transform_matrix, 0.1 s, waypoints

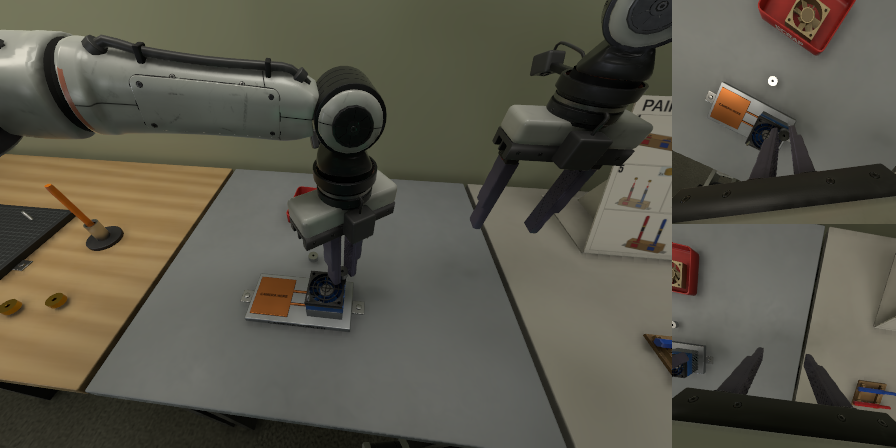R 409 -292 147, 0 0 -100, -18 -98 0, 74. L 383 -34 76, 0 0 -100, 44 -90 0, 19. Base. Head -4 46. Camera 150 -6 428, 69 -5 -72, -7 -100 0
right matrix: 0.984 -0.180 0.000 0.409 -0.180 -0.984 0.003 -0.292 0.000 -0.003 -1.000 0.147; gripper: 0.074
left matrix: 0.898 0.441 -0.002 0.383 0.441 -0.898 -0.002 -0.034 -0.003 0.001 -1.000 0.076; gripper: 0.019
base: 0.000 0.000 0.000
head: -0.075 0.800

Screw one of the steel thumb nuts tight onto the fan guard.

right matrix: 0.982 -0.189 0.001 0.409 -0.189 -0.982 0.007 -0.291 0.000 -0.007 -1.000 0.147
left matrix: 1.000 -0.024 -0.003 0.383 -0.024 -1.000 -0.001 -0.034 -0.003 0.001 -1.000 0.074; gripper: 0.000
base: 0.000 0.000 0.001
head: -0.070 0.800
